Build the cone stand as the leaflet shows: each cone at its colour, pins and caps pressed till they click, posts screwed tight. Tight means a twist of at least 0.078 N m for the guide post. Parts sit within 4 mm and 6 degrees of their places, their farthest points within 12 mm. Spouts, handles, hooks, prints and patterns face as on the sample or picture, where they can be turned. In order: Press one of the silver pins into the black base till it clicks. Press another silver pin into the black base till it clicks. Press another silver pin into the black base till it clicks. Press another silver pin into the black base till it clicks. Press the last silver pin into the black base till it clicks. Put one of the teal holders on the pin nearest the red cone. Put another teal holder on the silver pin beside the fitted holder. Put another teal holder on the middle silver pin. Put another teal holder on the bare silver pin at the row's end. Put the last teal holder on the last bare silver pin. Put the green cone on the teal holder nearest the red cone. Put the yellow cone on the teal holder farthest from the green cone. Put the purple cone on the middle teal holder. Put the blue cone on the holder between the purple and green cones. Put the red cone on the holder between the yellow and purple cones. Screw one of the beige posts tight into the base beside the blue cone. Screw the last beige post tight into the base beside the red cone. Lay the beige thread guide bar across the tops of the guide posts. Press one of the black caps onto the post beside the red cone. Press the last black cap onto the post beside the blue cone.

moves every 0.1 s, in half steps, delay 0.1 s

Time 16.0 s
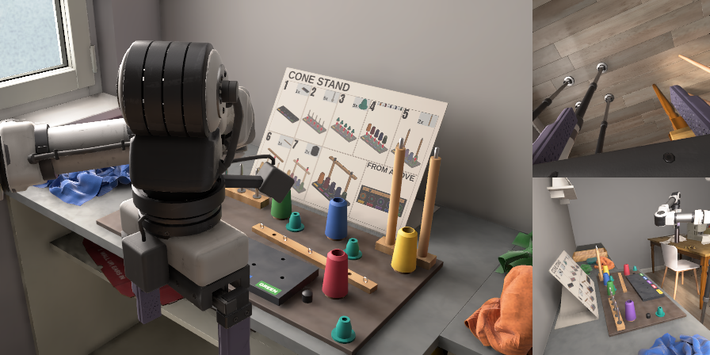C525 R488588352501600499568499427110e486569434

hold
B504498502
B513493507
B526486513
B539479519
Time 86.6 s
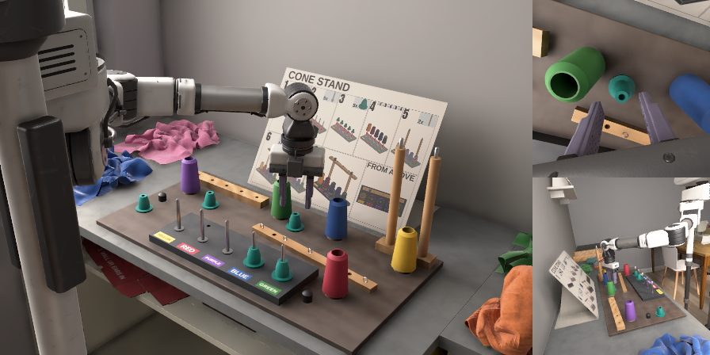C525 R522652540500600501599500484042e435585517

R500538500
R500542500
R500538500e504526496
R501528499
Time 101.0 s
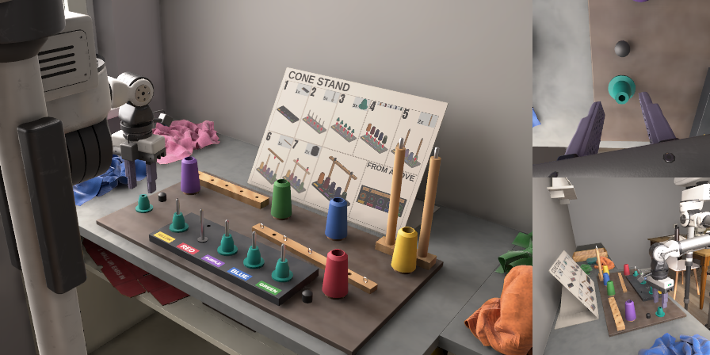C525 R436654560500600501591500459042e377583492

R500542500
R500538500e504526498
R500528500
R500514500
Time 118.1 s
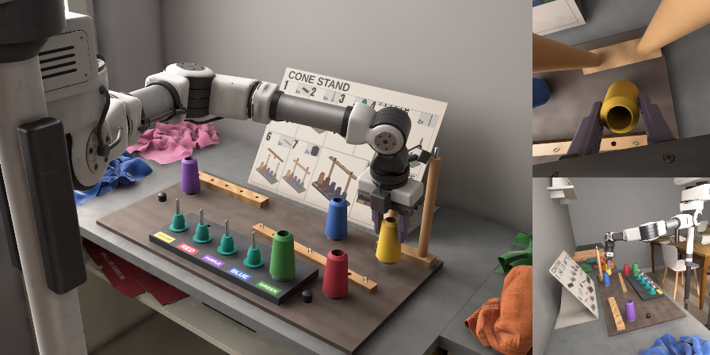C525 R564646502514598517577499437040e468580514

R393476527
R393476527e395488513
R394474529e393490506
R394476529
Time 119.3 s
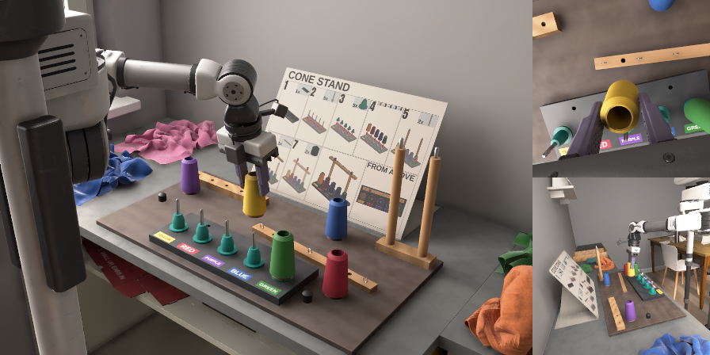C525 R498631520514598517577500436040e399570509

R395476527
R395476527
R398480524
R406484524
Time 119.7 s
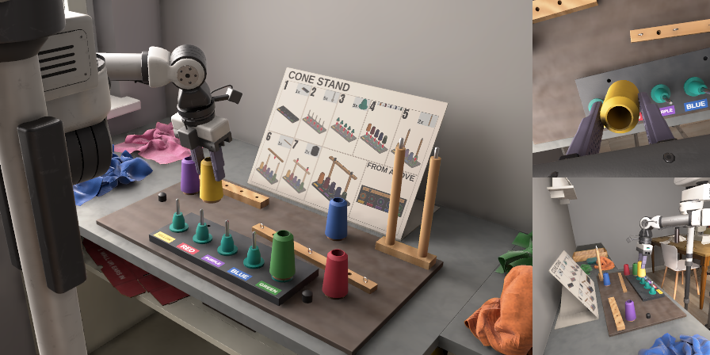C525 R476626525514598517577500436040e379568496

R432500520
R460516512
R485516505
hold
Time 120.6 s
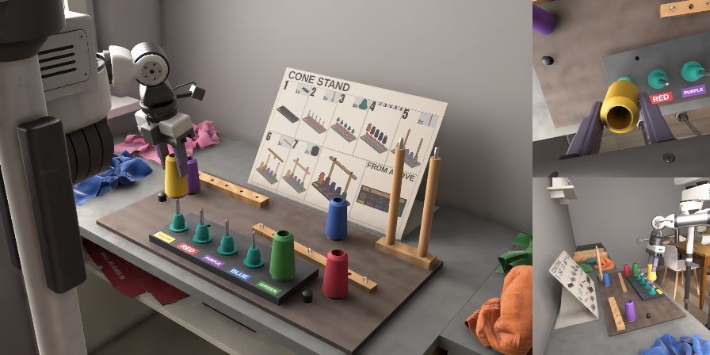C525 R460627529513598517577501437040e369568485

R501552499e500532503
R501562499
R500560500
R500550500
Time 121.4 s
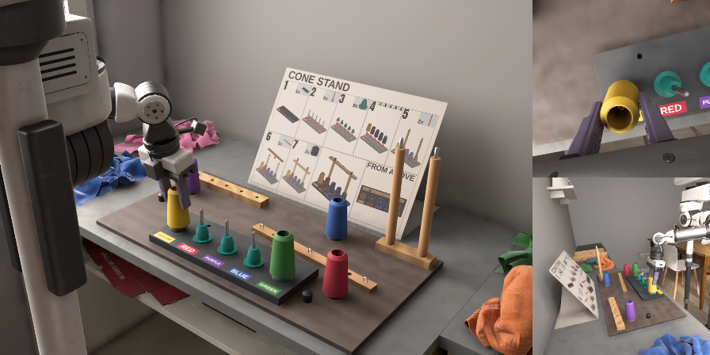C525 R460646529513598517577500437040e369578485

hold
R500500500500500500511
hold
hold
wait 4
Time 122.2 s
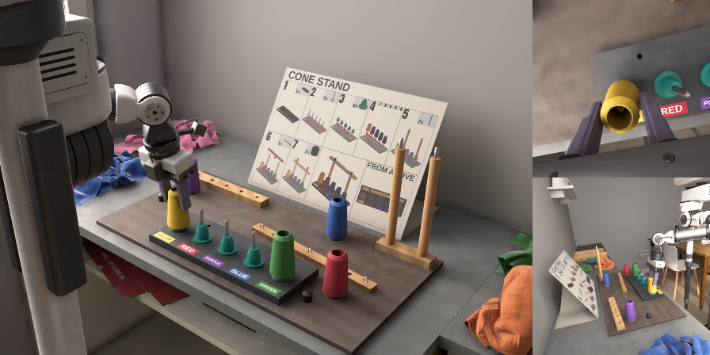C525 R460646529513598517577501437048e370578485

hold
R499498501
R499482501
R500466500e499488499
R501452501
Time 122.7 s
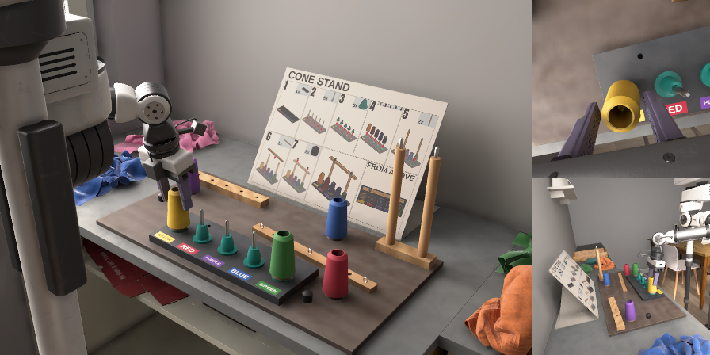C525 R460644529513598517577501437051e369577485

R500448508499498501507
R499460531495494503500
R499480558493490505500
R499498582492488506500
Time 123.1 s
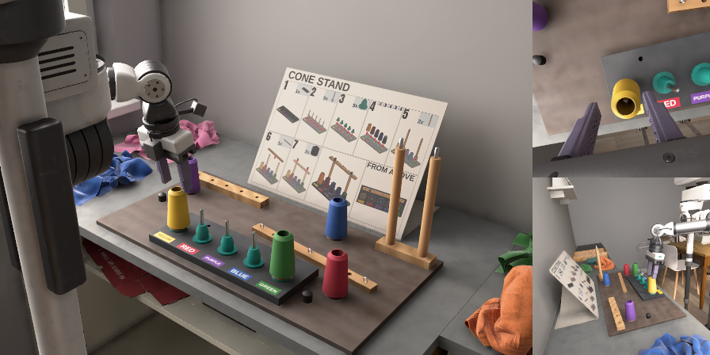C525 R460635532512598516578500438051e370573486

R500508596492486506500
R500512602492486506500
R500512602492486506500
R500512602492486506500
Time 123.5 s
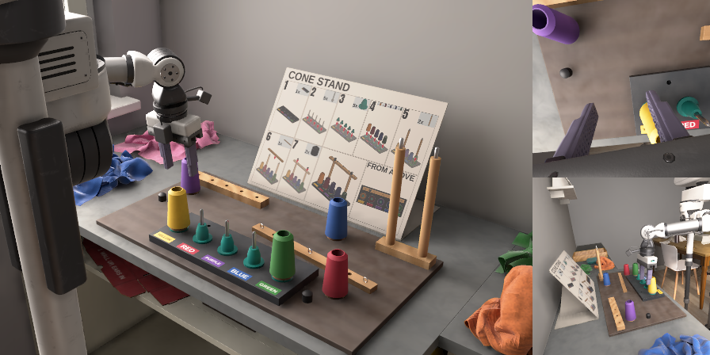C525 R460635550507599510584500446058e380572496

R500512602492486506500
R500512599492488506500
R500510594493488505500
R500508572495490503500
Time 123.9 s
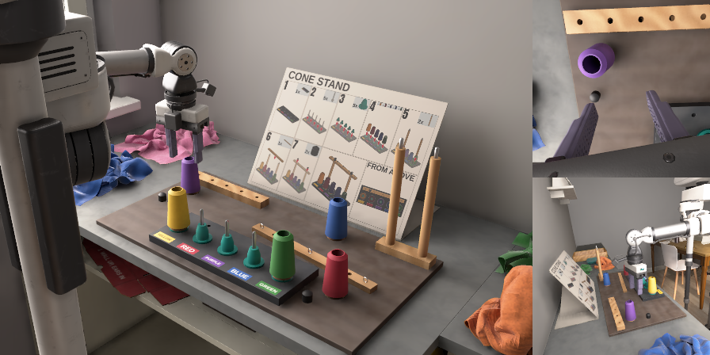C525 R461638574502600503589500455058e398573509

R500506548497494503500
R500504524
R499502510
hold
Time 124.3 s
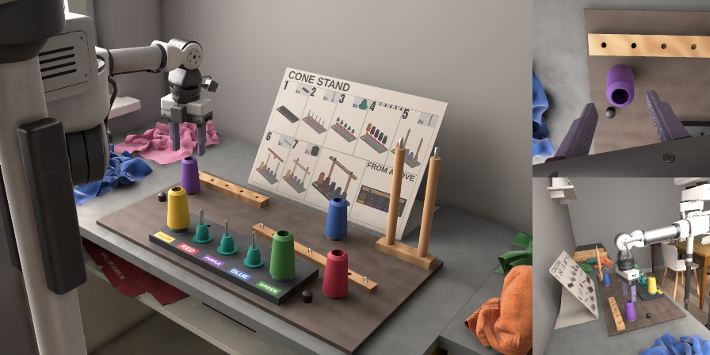C525 R461639582500600501591500458058e404573511

hold
R500516500
R500532500
R500550500
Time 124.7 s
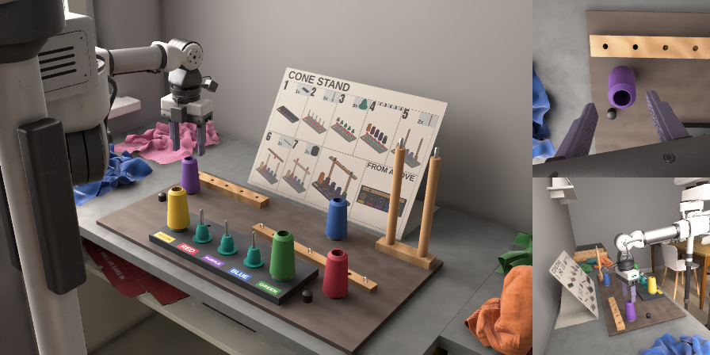C525 R461640583500600501591500458058e404574511

R500556500
R500548500
R500534500
R500518500
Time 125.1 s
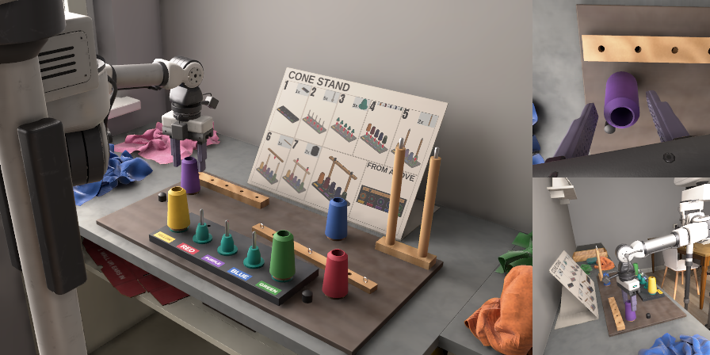C525 R461650583500600501591500458058e405579512

hold
hold
R500498500500500500478
hold
hold
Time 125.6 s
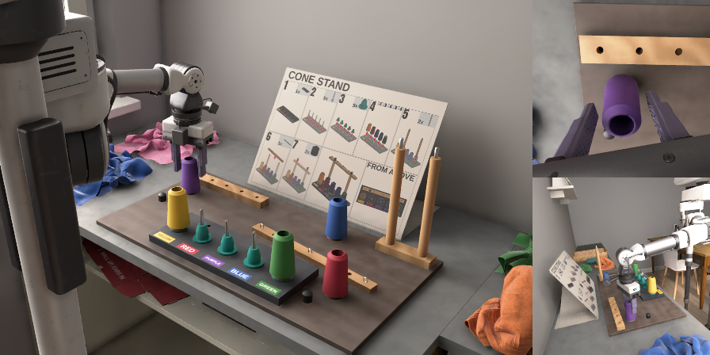C525 R461652583500600501591500458058e406580512

hold
hold
hold
R499498499500500500496
R501484496
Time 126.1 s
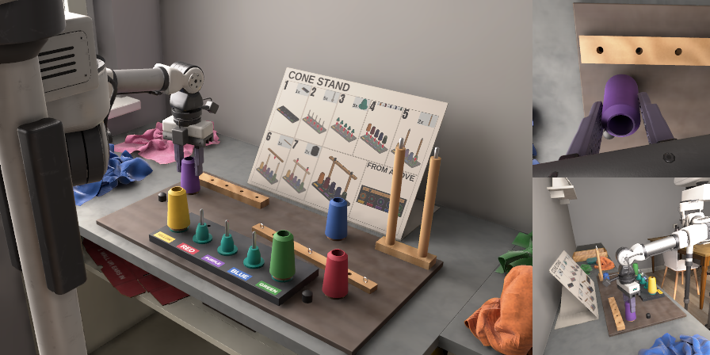C525 R461652583500600501591500458039e406580512

R504468487
R515458459e474482490
R524460431e464484484
R532464410
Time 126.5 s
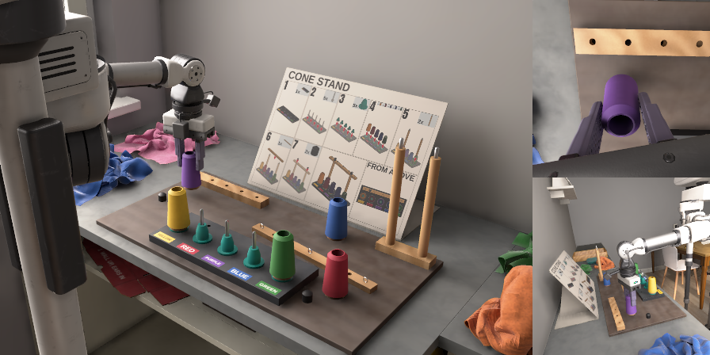C525 R463646577500600502591500458039e403578511

R536468403
R537472399
R537472399
R534472399
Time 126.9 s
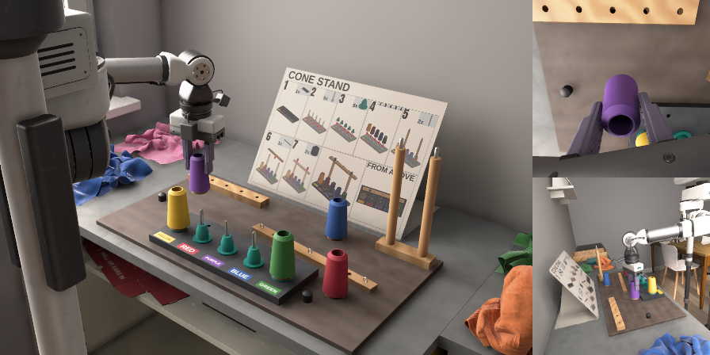C525 R470640557500600502591501458039e395574507

R535470397
R537470399
R537470399
R537472399
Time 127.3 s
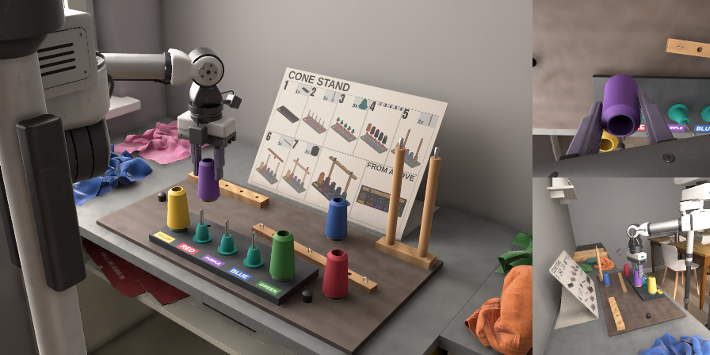C525 R477634536500600502591501458039e392570505

R535472400e507490504
R536472403e512492508
R534476407
R527486428
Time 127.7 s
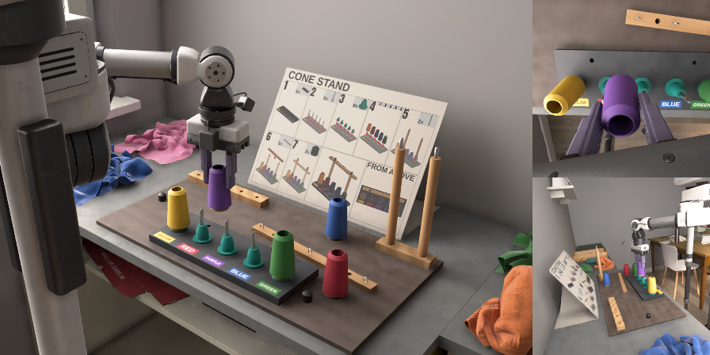C525 R484628516500600502591501458039e393567506

R517500451
R507504477
hold
hold
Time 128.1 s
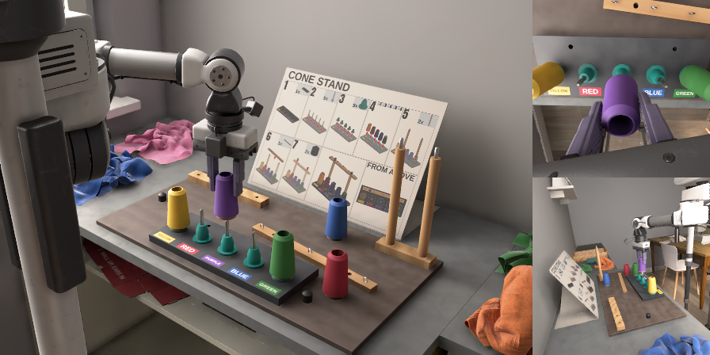C525 R487628507500600501591500458039e396566507

hold
R500516500
R501534499
R501552499
R503560500
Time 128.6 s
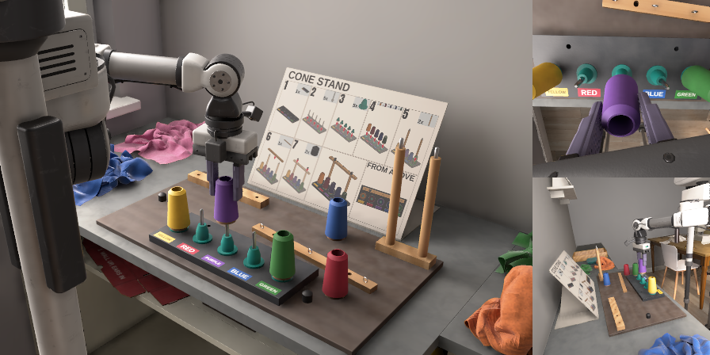C525 R487631507500600501591500458039e397568508

R500560500
R500552500
R499538501
R500526500
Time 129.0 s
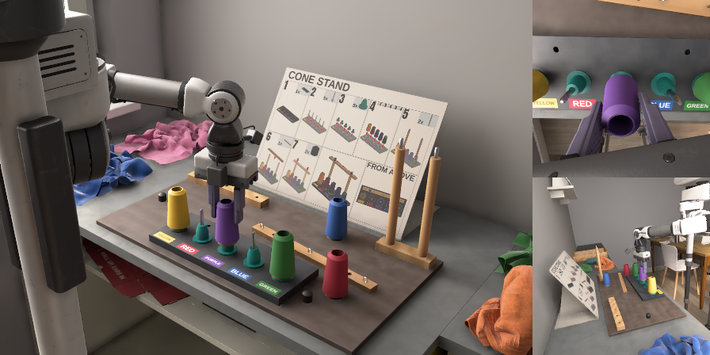C525 R487643507500600501591500458039e397573508

R500514500
hold
hold
R500500500500500500511
hold
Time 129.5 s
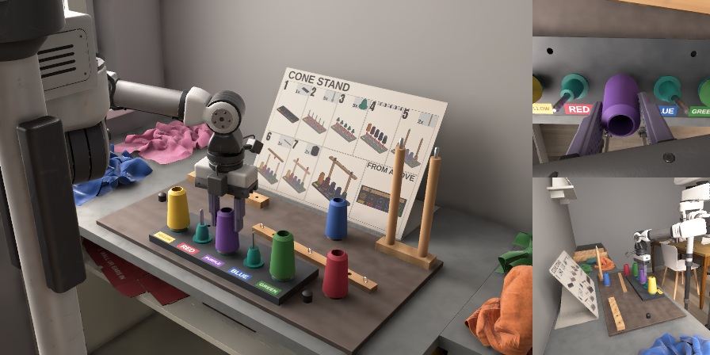C525 R487646507500600501591500458039e398575508

hold
hold
R500496500
R500480500
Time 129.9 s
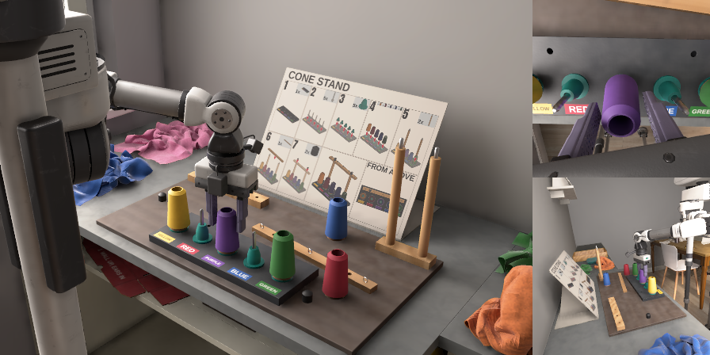C525 R487646507500600501591500458050e398575508

R500462500
R503446503e496480499
R512440505500504500507
R538454515500508500500
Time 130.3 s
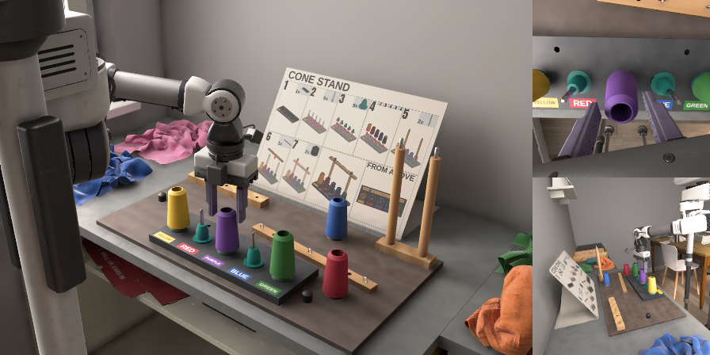C525 R487639507500600501591500458050e397572508

R567476527500512500500
R588498536500512500500
R599508542500512500500
R603514544500512500500
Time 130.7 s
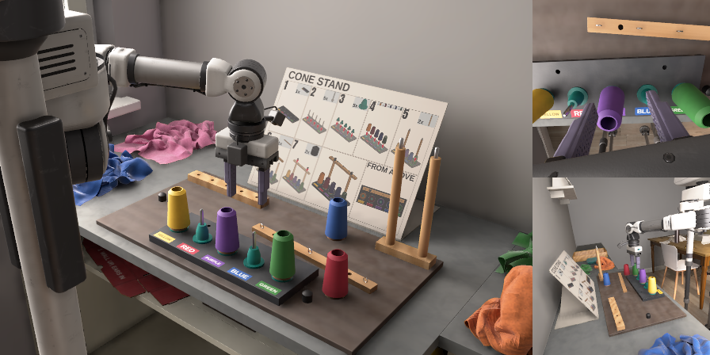C525 R499633512500600501588500452057e409569513

R605514545500512500500
R606516543501512499500
R605516545501514499500
R602516542501514499500
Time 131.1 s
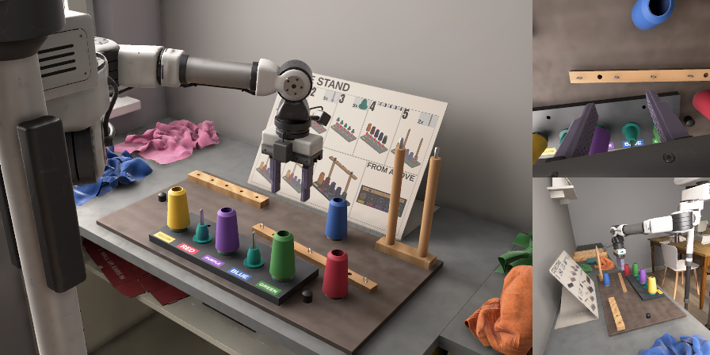C525 R521636521500600500583500444057e431571518

R597514541501512499500
R577512534501508499500
R554508524501506499500
R526504513
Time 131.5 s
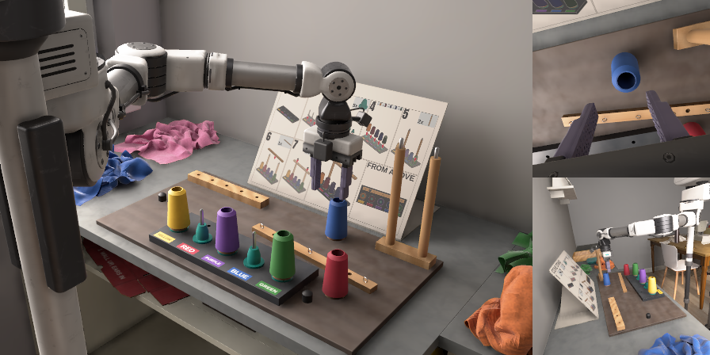C525 R540638529500600500578500438057e451573518

hold
hold
hold
R500516500
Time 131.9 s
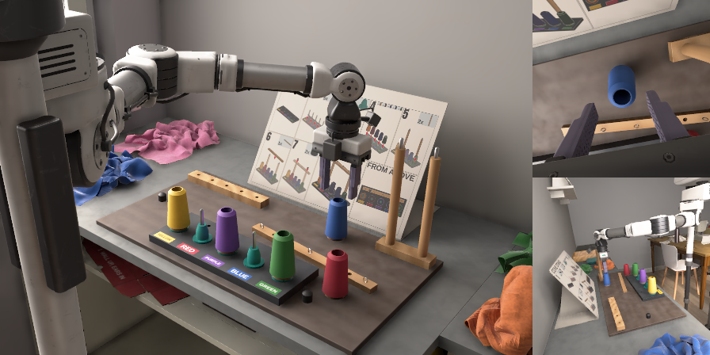C525 R544639531501600500577500436057e454574517

R500532500
R500550500
R500556500
R501550499
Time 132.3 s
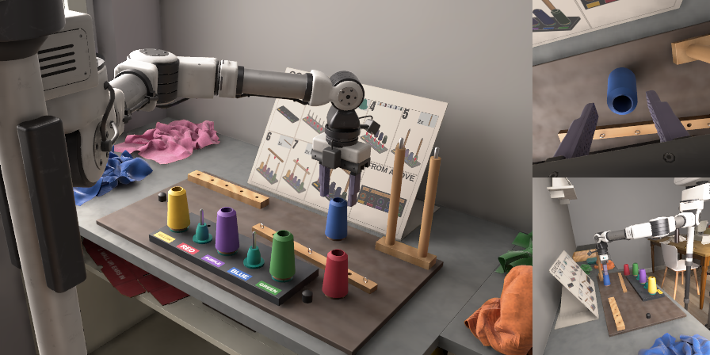C525 R544645531501600501577500437057e454576517

R500534500
R500518500
hold
hold
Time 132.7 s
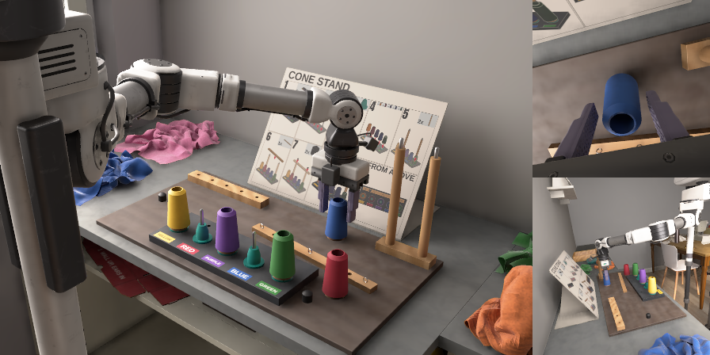C525 R544652531501600501577499437057e455580517

R500498500500500500478
hold
hold
R500500500
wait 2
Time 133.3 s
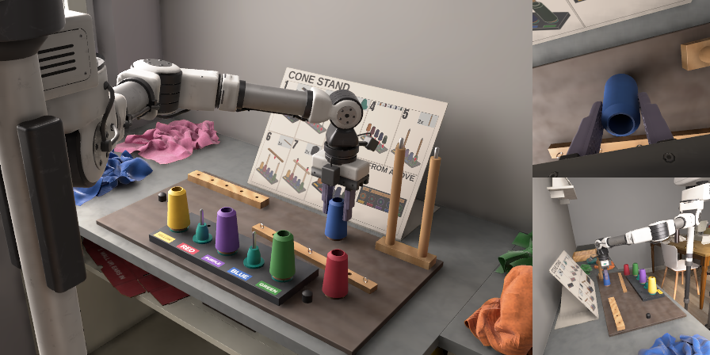C525 R544652531501600501577499437039e455580517

R499498499
R494486495e493502502
R484470488
R463458470
R439452454
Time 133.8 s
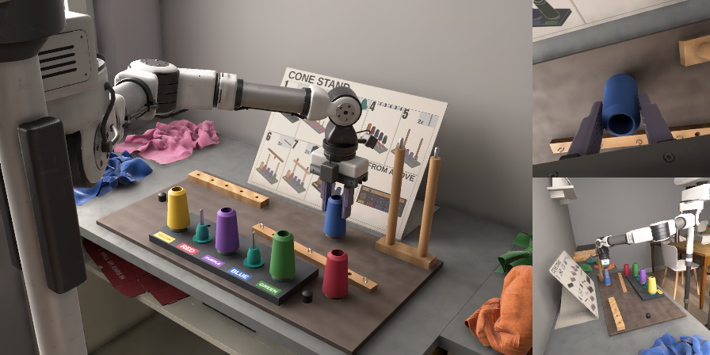C525 R543650529501600501577500436039e453580517

R426452442
R421452438
R421454435
R420452437
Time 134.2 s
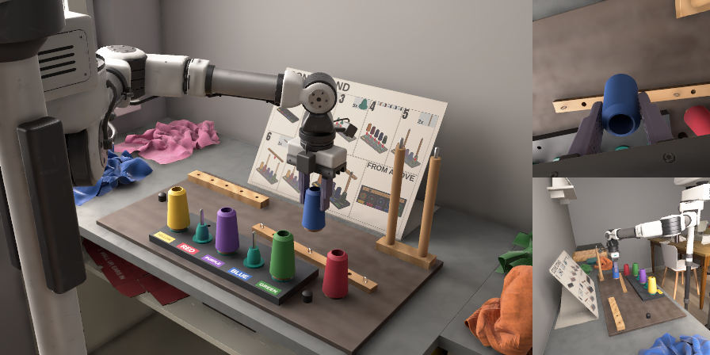C525 R529640519502600501577500437039e438574519

R420452437
R420454437
R424458438e433482485
R430464443
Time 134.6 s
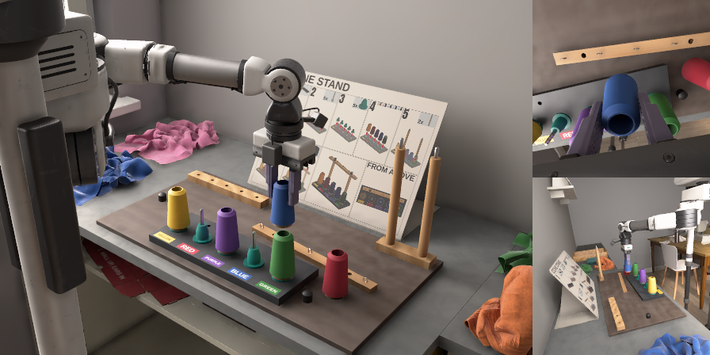C525 R512630506501600502577500436039e422567517

R449486458
R469506475
R487512488
hold
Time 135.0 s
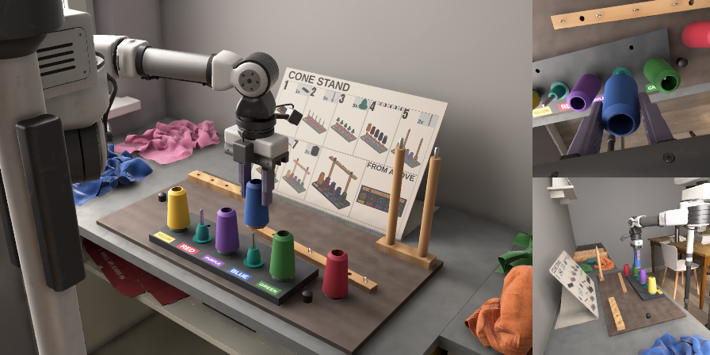C525 R501627497501600501577500437039e412566514

hold
hold
R500516500
R499534499
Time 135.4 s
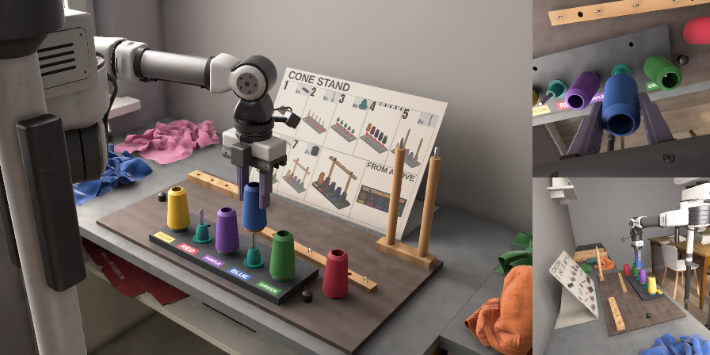C525 R500628496501600501577500436039e411566514

R499552499
R500562500
R500562500
R500552500
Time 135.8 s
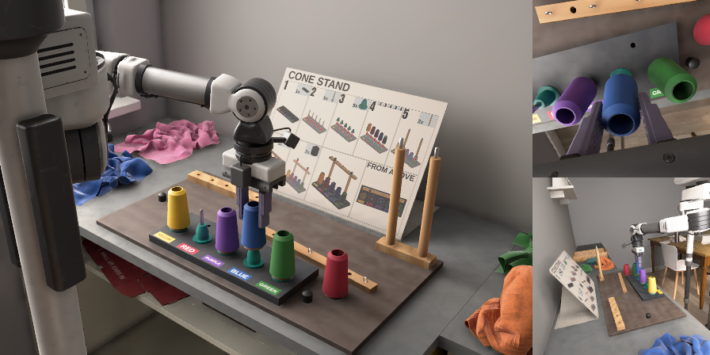C525 R500639496501600501577500437039e412571514

R500536500
R501524499
R500512500
R500504500
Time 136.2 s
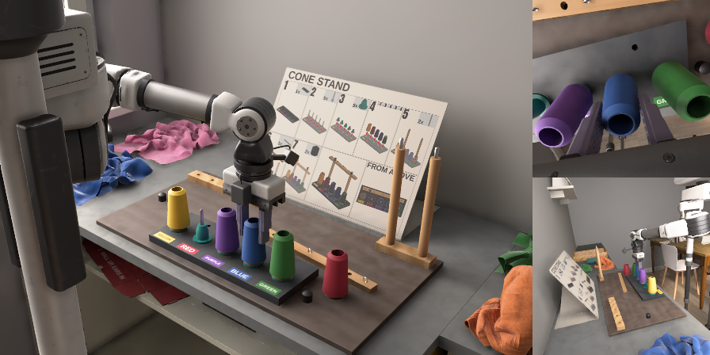C525 R500646496501600501577500437039e412575514

hold
hold
R500500500500500500512
hold
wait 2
